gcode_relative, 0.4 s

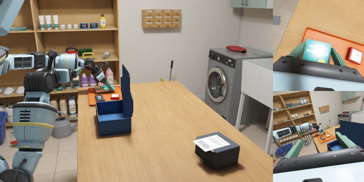R 420 15 314, 31 95 -7, 95 -31 2, 110. L 648 594 33, 61 4 -79, 8 -100 1, 84. Base. Camera 510 -982 573, 19 92 -34, 98 -20 0

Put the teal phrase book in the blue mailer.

T2 G91 G1 X-1.5 Y-21.4 Z67.1 A0.1 B-0.1 C-0.2 S74.6
